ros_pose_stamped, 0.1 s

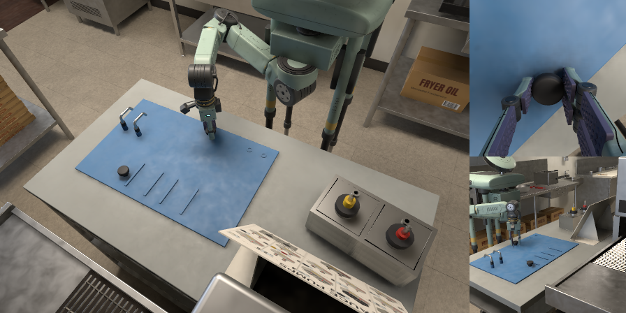R 464 -207 929, 0 0 -100, -77 -64 0, 35. Base. Camera 1031 275 1774, -49 -33 -81, -50 86 -5
pose: {position: {x: 0.4645, y: -0.2071, z: 0.9291}, orientation: {x: -0.906, y: 0.423, z: -0.002, w: 0.001}}
gripper: {position: 0.0350}
base: {forward: 0.0000, left: 0.0000, turn_left: 0.000}

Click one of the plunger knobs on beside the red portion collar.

pose: {position: {x: 0.4645, y: -0.2071, z: 0.9381}, orientation: {x: -0.906, y: 0.423, z: -0.002, w: 0.001}}
gripper: {position: 0.0260}
base: {forward: 0.0000, left: 0.0001, turn_left: 0.000}
